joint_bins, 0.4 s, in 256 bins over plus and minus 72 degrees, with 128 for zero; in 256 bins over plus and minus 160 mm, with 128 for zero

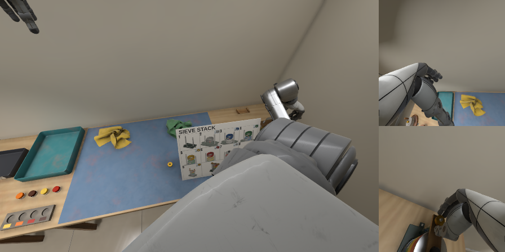R joints -20 38 42 95 5 -106 91, 123 -818 185, 0 1 -100, -71 -70 0, 29, tips 15 28 134, 24 73 135, 7 74 135, -11 70 131. L joints 106 29 -61 83 71 -97 73, 692 -61 670, 0 0 -100, -100 0 0, 104, tips 9 10 133, 25 -112 135, 6 -113 135, -11 -113 131. Torso joints 891. Base. Head -43 52. Camera 110 -56 783, 45 -43 -79, -69 -73 0

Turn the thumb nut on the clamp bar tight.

105 127 127 143 147 168 90 75 128 127 128 128 129 128 128 128 128 128 132 128 128 128 128 128 128 128 128 255 128 128 128 128 128 128 128 128 128 128 128 128 128 128 128 128 128 128
